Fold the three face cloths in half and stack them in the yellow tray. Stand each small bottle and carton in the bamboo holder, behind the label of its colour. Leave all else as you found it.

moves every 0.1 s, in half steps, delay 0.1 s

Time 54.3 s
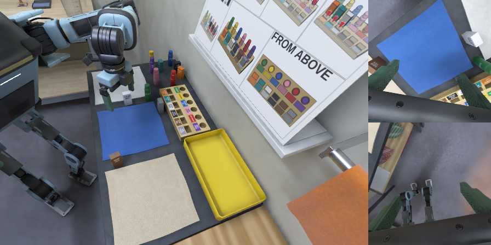C550 R396610289500600500457500410110e339572240 L454625378500600500543500590110e449584454

hold
B501500503
B503500511
B505500523
B508500534
B511501544
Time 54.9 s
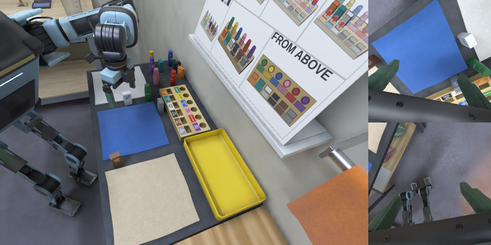C550 R402610292500600500461500408110e345572240 L455625383501600500539500592110e447584457

B513501553
B515501562
B516501567
B517501571
B518501576
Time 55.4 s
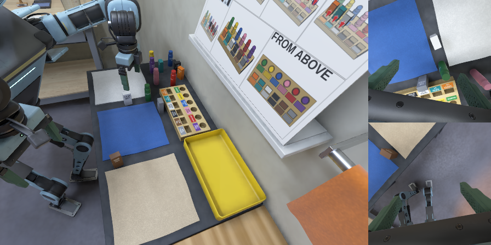C550 R427610308500600500483500401110e381572245 L459625409500600500517500598110e435584479

B519502578
B519502576
B518501574
B517501571
B516501567
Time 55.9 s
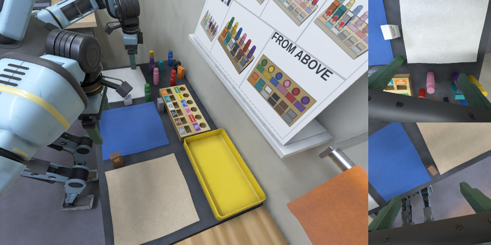C550 R454610338499600500512500401110e428572263 L455625444500600500488500599110e412584503

B514501559
B512501551
B510501542
B507500531
B505500520
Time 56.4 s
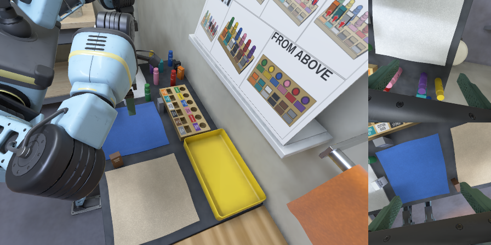C550 R466610362500600499532500405110e458572286 L446625466500600500469500595110e390584516

B502500510
hold
hold
hold
hold
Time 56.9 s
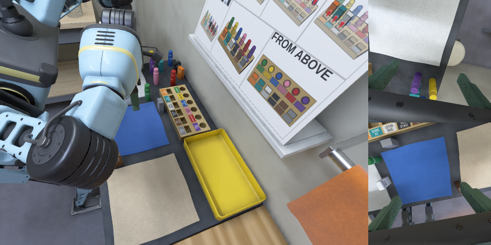C550 R467610365500600500534500406110e462572290 L444625468500600500466500594110e386584518

hold
hold
R497502505500504500496 L497500501500496500496
R494504513500510500492 L496502500500490500492
R489508524501518503500 L491502499497482501500
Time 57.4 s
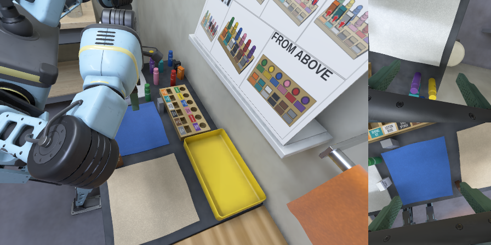C550 R466610366500600500532500405103e462572290 L444625468500600500464500593102e386584518

R485512531501526503496 L488502500496474502496
R482514536501530503500 L486504500496470502500
R481514537502532504496 L486504500497468501496
R482514539502532504500 L487504499497468501500
R481516540503532502496e504484531 L487504499498468503496
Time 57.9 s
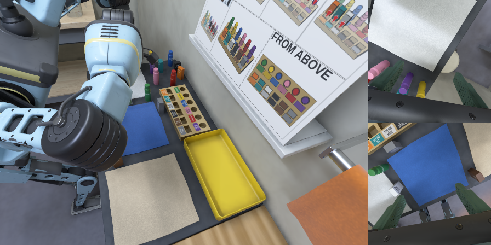C550 R462614375497600501506501400094e465570297 L441626468500600497441502581094e383584519

R481516540502532501500e505486529 L484504499498468503500
R481514540501532503496e510496533 L484502499497468501496
R481514540502532504500e512502534 L487504499497468501500
R482514539502532504496e507498533 L487504499496468502496
R482514539502532504500e504492534 L487504499496468502500
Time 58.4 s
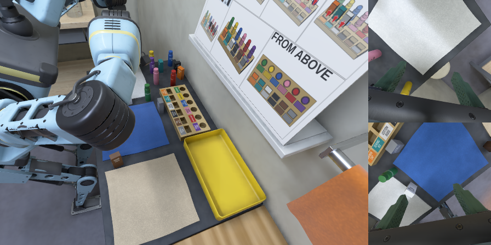C550 R457618386495600503475502403082e467568307 L437627468499600495419502559082e380585521

R481514540503532502496 L486504500497468501496
R481514540502532501500 L486504500497468501500
R481514537501532503496 L487504499496468502496
R482514539502532504500 L487504499496470502500
R481514540502532504496 L485504497497470501496e481494504
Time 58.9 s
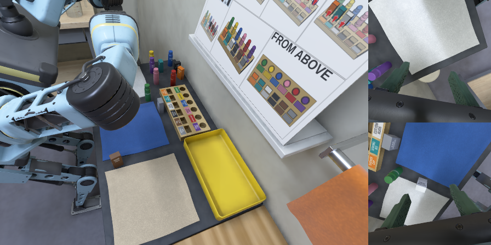C550 R452622397495600506446502416074e468566316 L433628468500600491405503531074e376585523

R481514540502530504500 L485504497497468501500
R482514539503532502496e494486534 L486502500496468502496
R482514539502532501500 L487502501496468502500
R481514540501532503500 L487504499497468501500
R481516540502532504500e501506539 L487504499497468501500
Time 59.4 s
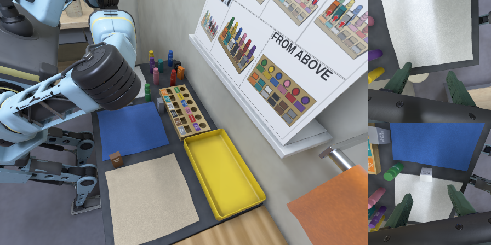C550 R447626408494599509423502436066e467563327 L429629467502599489400502501066e371585524

R482514539503532502494e506518539 L487502499498468503494
R483514537502532504500 L487504499498468503500
R484516535502530504500 L488508500497470501500
R486526529502522501500 L490518501497478501500
R489534521500516500500 L493528500497484501500
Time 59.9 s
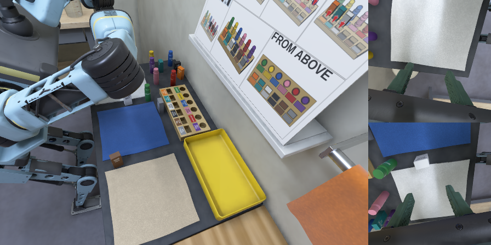C550 R442630418495599513408500461060e468565337 L426631467505599487404501472060e366586525

R495544511500510500500 L496540500
R500548504 L498548499500498500500
R500552500 L498552499
R501554498 L498552499e499512502
R500552500e507520507 L500550500
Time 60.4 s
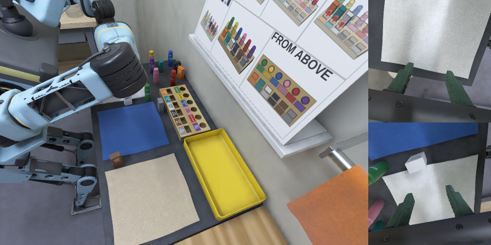C550 R441643420496599513406500466060e469569343 L425643467505599487406500467060e365591526

R500544500e505514508 L500544500
R500534500 L498534499
R500522500 L500522500
R500510500 L500510500
hold
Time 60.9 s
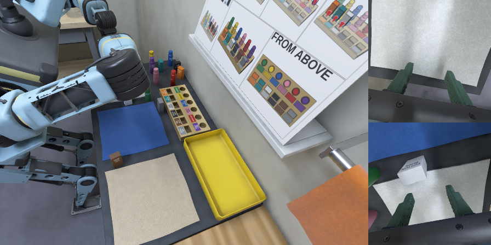C550 R441653420496599513406500466060e470574345 L425653467505599487406500467060e365594527

hold
hold
R500504500 L500504500
R501508498 L500508500
R501516498 L500516500
R500524500 L500522500
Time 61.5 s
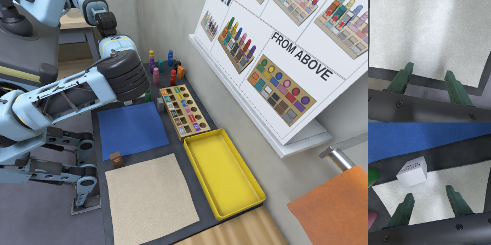C550 R442654420496599513406500466060e470574345 L425654467505599487406500467060e365595527

R498526499502500501500 L499524502499498502500
R498524499 L499524502
R498518499 L500518500
R500512500 L500510500
L500506500
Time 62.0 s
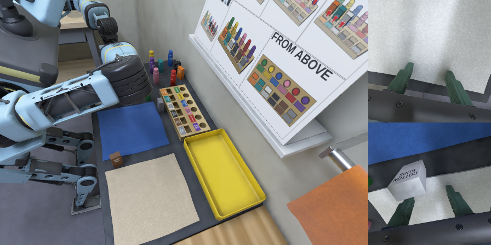C550 R441660420495599514406500466060e471578346 L425660467504599487406499466060e365597527

hold
R500500500
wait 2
R500502500 L500502500
R500506500 L500504500
R500506500 L500506500
R500504500
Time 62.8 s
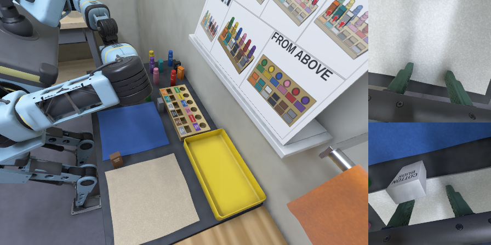C550 R441661420495599514406500466060e471578346 L425661467504599487406500466060e366598527

R499506502 L500504500
R501506503 L500506500
R501506503
hold
hold
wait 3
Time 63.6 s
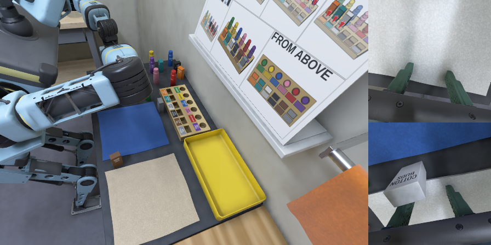C550 R441662420495599513406500466060e471579347 L425661467505599487406500466060e366598527

hold
R500504500500500500494 L501506498500500500494
hold
L500504500
R501504503 L498504499
R501506503500500500493 L498506499499500502493
hold
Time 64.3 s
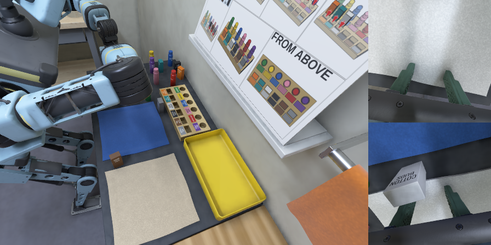C550 R441662420495599513406500466055e471579347 L425661467505599487406501466055e366598527

R500504500500500500493 L500506500499500502493
hold
R500506500502500501493 L498504499499500502493
hold
R502504501500500500493 L498506499500500500493
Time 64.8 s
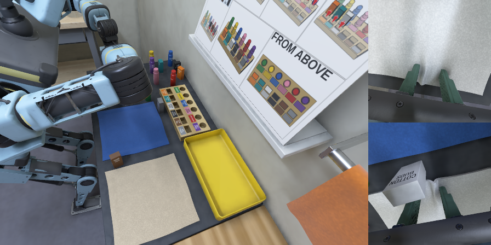C550 R441662420495599514406500466037e471579347 L425661467505599487406500466037e366598527

hold
R500506500500500500494 L498506499499502502493
hold
R501506498500500500492 L500506500499500502493
hold
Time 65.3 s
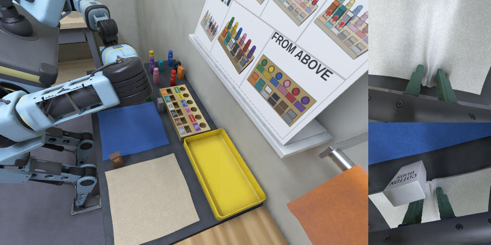C550 R441662420495599514406500467025e471579347 L425661467505599487406500466025e366598527

R500506500499500502493 L497506501500500500493
hold
R500506500500500500495 L500506500499500502495
hold
L500506500500500500495
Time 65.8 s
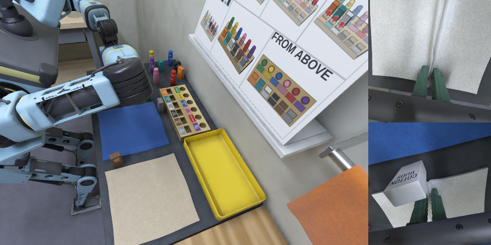C550 R441662420495599514406500467009e471579346 L425661467505599487406500466009e366598527

L499506502500500500495
hold
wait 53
R500504500 L500504500
R500500500 L499500502
R501494498 L499494502
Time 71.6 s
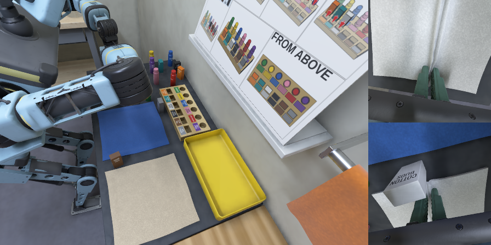C550 R441662420495599514406500467008e471579346 L425661467505599487406500466007e366598527

R499486497498498499500 L499486502
R498480499 L500480500502500501500
R500478500 L500478500
R501478498 L500478500
R501476498 L499478502
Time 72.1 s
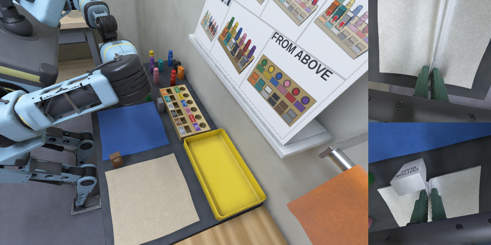C550 R441658420495599513406500466008e471577346 L425657467504599487406500466007e366597527

R500474500 L499474502
R500472500 L500472500
R500468500 L502470501
R501466498 L500466500
R500466500 L500466500
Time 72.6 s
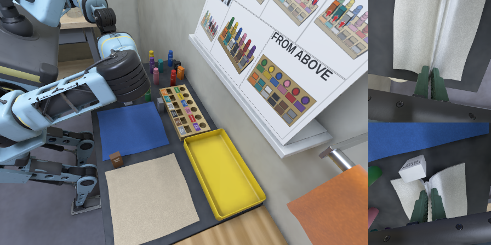C550 R441650420495599513406500466008e470574344 L425649467504599487406500466007e365594527

R500466500 L502466501
R500466500e491480499 L502466501
R500466500e491478496 L500466500e501480498
R500464500 L500466500
R500464500 L499464502
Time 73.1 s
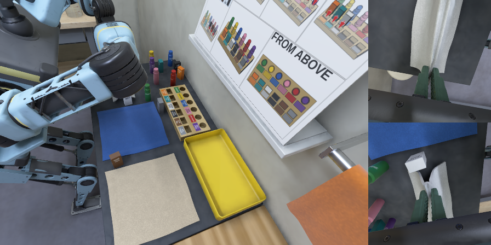C550 R441640420495599513406500466008e469569342 L425639467504599487406500466007e365590526

R500464500 L500464500
R501462498 L502462501
R500458500 L502460501
R500458500 L500458500
R500458500 L500456500
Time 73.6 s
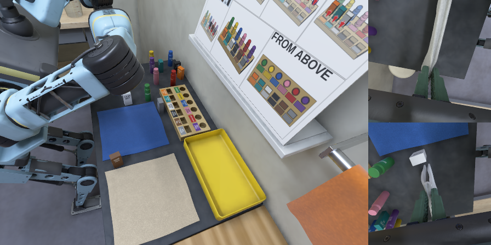C550 R441629420495599513406500466008e467565340 L425628467504599487406500466007e365587526

R498458499 L502458501
R500458500 L502460501e502476494
R500462500 L500464500
R500472500e502504501 L500472500
R500484500e507514504 L500482500
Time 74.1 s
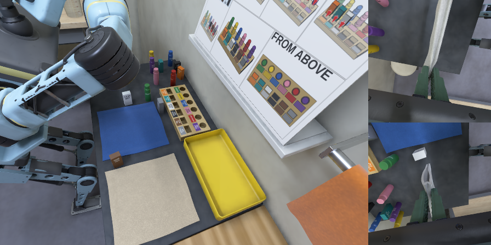C550 R441618420495599513406500466008e465560339 L425617467504599487406500466007e366581524

R502494501
R500498500
hold
hold
hold
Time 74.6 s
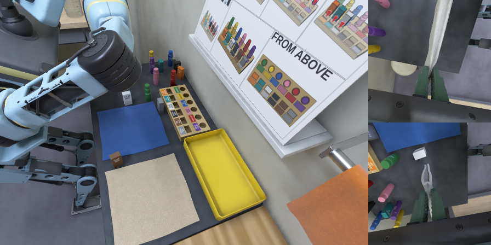C550 R441617420495599513406500466008e466562339 L425616467504599487406499466007e366580524

hold
hold
hold
hold
hold
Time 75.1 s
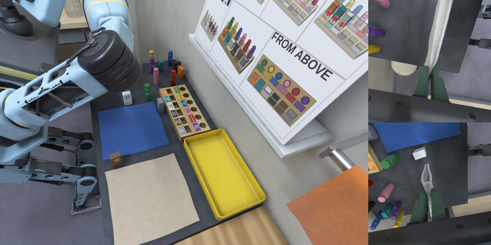C550 R441617420495599513406500466008e466562339 L425616467504599487406499466007e366580524

hold
hold
hold
B500499500
B500496500
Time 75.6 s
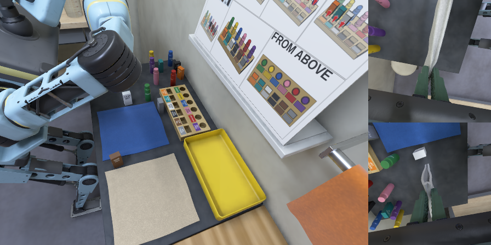C550 R441617420495599513406500466008e466562339 L425616467504599487406499466007e366580524

B501492500
B501487500
B501482500
B502478500
B502475499
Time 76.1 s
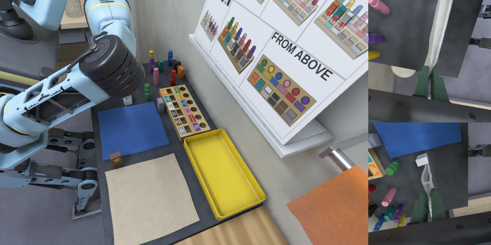C550 R444617414495599513406500466008e468562334 L427616461504599486406499466007e368580519

L502500501502498501500 B502473499
B502470500
B503467500
B503465500
B503463500
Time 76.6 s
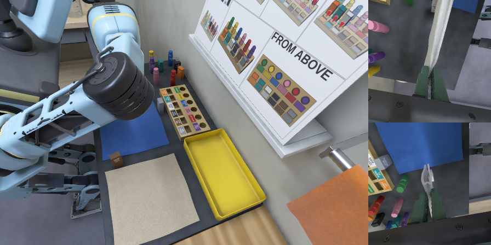C550 R451617399495599513406500466008e475562320 L435616446504599487406499466007e375580505

B503463499
B503463499
B503464500
B503465500
B503466500
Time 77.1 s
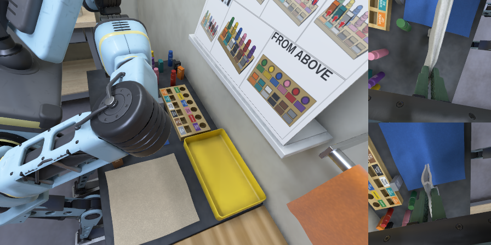C550 R460617380495599513406500466008e483562301 L443616427504599487406499466007e384580486

B503467500
B502469500
B502472499
B502476499
L499500502 B502480500
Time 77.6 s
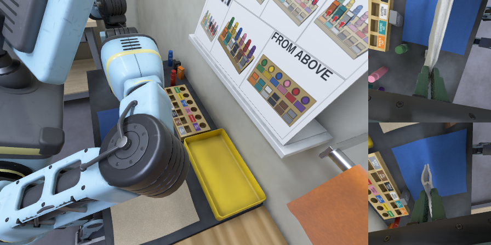C550 R467617365495599513406500466008e491562285 L451616412504599487406499466007e392580470

B501484500
R500500500498500499500 B501488500
B501492500
hold
hold
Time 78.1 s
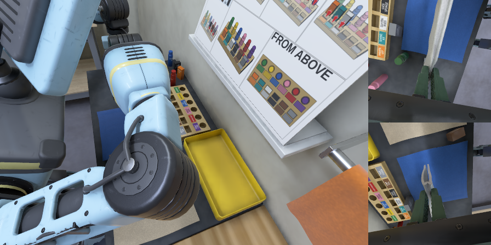C550 R470617358496599513406500466008e494562278 L454616405504599487406499466007e395580463

hold
hold
hold
hold
hold
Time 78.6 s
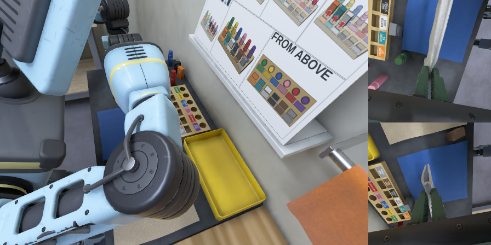C550 R470617358496599513406500466008e494562278 L454616405504599487406499466007e395580463

hold
hold
hold
R500500500
hold
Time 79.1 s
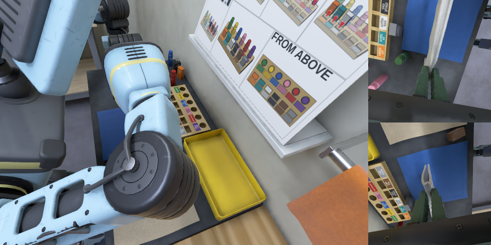C550 R470617358496599513406500466008e494562277 L454616405504599487406499466007e395580463

L500500500
R503500495 L502500497
R506500490501500498500 L505500492501500498500
R514502483502500497500 L514502483502500497500
R518502476502500494500 L518502476503500495500
R524502466502500494500 L523502467502500494500
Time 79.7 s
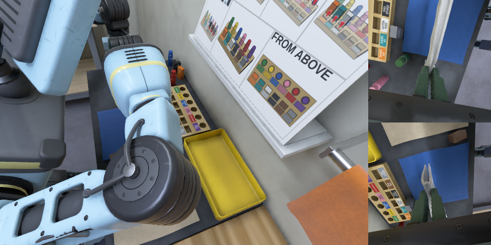C550 R471617356497599514406502466008e495562275 L455616403505599488406501466007e397580462

R532502458503500492500 L529504459503500492500
R538504453504500491500 L536504452504500491500
R541504448502500489500 L541504448503500488500e548476474
R540504445502500489500 L541504448503500488500
R540504445505500489500e506528435 L539504447505500489500
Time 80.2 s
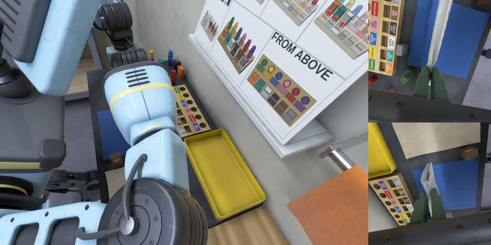C550 R480618345505599516406510467008e496564261 L464617392513599490406509466007e409575457

R540504445505500489500e506534435 L539504447505500489500
R543504444502500489500e498524432 L541504448503500488500
R542504446502500489500e490514434 L541504448503500488500
R539504447503500488500e489520436 L540504449505500489500
R540502445503500488500e486520434 L541502448506500487500
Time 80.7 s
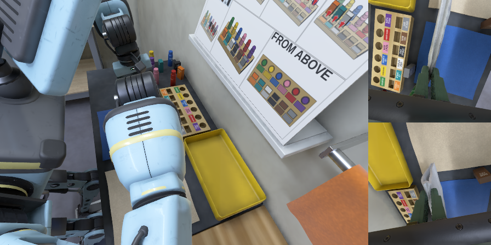C550 R491619330514597520408520467008e496570243 L475618377523597494408520467007e423571447

R542504446502500489500e483520434 L539504447504500486500
R541504448504500491500e481524438 L538504448503500488500
R539504447503500488500e476522437 L540504449505500489500
R542502446503502488500 L541504448505500489500
R542502446505500489500 L541502448505500489500
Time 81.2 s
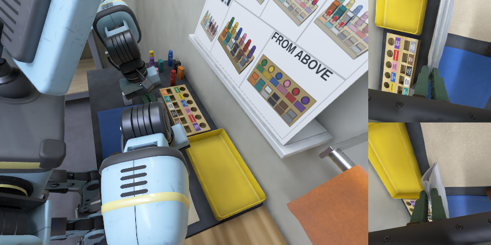C550 R502620315525594523411531468008e490576225 L486619362533594497410531468007e436567434

R541504451505500489500 L542502453504500486500
R544504454503500488500 L544504457504500486500
R547504464503500485500 L548506467504500486500
R551502473505502484500 L551506476505500484500
R552504481505502484500 L552504486506500483500e513494468
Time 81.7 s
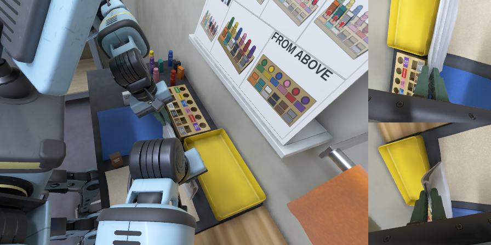C550 R514621302535590527415543469008e483584212 L497620348544590501414542470007e445566420

R555504488506500483500 L555504492507500481500
R557504496507500481500 L558504499509500479500
R558506502506500480500 L561506506509500479500
R559506505506500480500e499504497 L559504507506500480500
R556506505507500481500 L558504506507500481500
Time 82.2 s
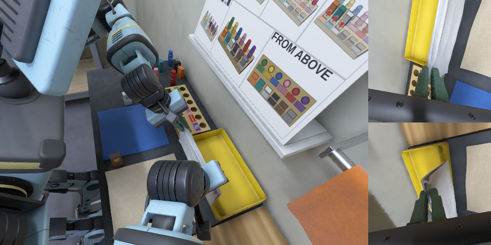C550 R529622299549581532423558472008e482589208 L513622346558581506423558473007e449567412

R553504506506500483500 L554506509506500483500
R551508506504500486500 L553510510505500484500
R547508509505500489500 L549510513503500488500
R543510511504500493500 L545510515503498492500
R540512512 L542510513503500495500
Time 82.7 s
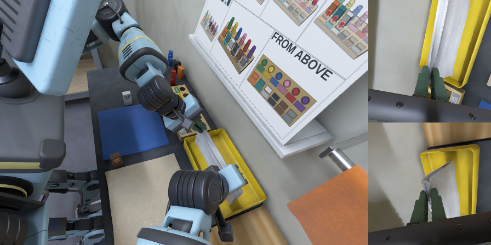C550 R544625301560572536432569475008e483591210 L527624348569572509432569476007e452571409

R537512512499502497500 L537514512502500497500
R535514513 L535514516e507512493
R535514513501500498500 L535514516e506512494
R536514511 L536512514e505512496
R534514510 L535514513
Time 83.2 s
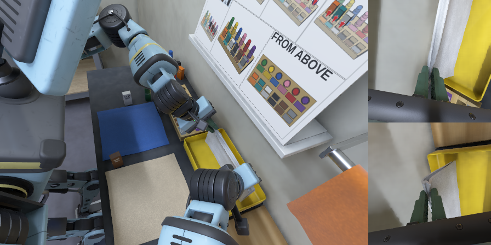C550 R554628305561570536433570476008e488592215 L538627351570570511433570476007e454575407

R533514512 L533514512
R530512510 L528512511
R523510508 L524508511
R519506507e505494510 L519508507
R513504506 L514506504
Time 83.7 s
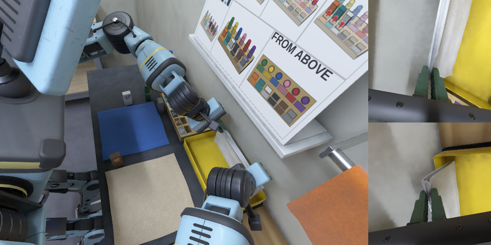C550 R563632307561570536433570476008e491593220 L546631354570570511433570476007e456579405

R508502503 L508502503
R504502500 L503500502
hold
hold
hold
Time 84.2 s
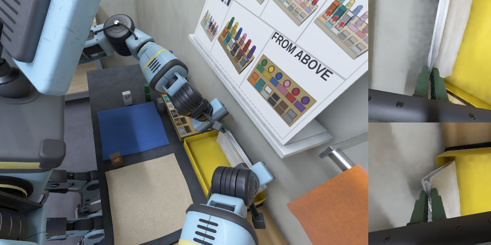C550 R565633308561570536433571476008e492592222 L548632355570570511433570476007e457580404

hold
hold
hold
hold
hold
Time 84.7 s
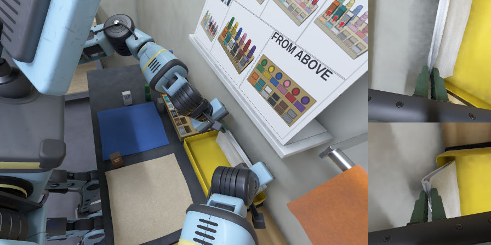C550 R565633308561570536433571476008e492592222 L548632355570570511433570476007e457580404

hold
hold
hold
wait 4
R502502501 L504502500
R506502502 L506502502
